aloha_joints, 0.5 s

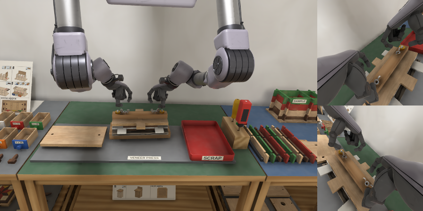R joints -39 0 108 -148 42 145, 213 -84 1006, -9 18 -98, 94 35 -2, 29, tips 15 16 109, 24 77 110, 5 44 74, -11 40 66, -27 38 59. L joints -31 -3 104 -148 52 138, 239 59 1006, -15 -18 -97, -87 49 5, 29, tips 15 -16 109, 24 -77 110, 5 -43 74, -11 -40 66, -27 -38 59. Torso joints 770. Base. Camera -712 111 1467, 88 -20 -44, -20 -98 5
[-0.545, -0.045, 1.822, -2.586, 0.914, 2.412, 0.30, 0.015, -0.016, 0.109, 0.024, -0.077, 0.110, 0.005, -0.043, 0.074, -0.011, -0.040, 0.066, -0.027, -0.038, 0.059, -0.676, 0.000, 1.880, -2.580, 0.732, 2.526, 0.30, 0.015, 0.016, 0.109, 0.024, 0.077, 0.110, 0.005, 0.044, 0.074, -0.011, 0.040, 0.066, -0.027, 0.038, 0.059, 0.770, 0.000, 0.000, 0.000]

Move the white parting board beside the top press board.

[-0.438, -0.020, 1.761, -2.509, 1.037, 2.097, 0.31, 0.015, -0.016, 0.109, 0.024, -0.077, 0.110, 0.005, -0.044, 0.073, -0.011, -0.040, 0.066, -0.027, -0.038, 0.059, -0.759, -0.012, 1.871, -2.394, 0.654, 1.975, 0.30, 0.015, 0.016, 0.108, 0.024, 0.077, 0.110, 0.005, 0.044, 0.075, -0.012, 0.041, 0.065, -0.027, 0.038, 0.059, 0.770, 0.000, 0.000, 0.000]
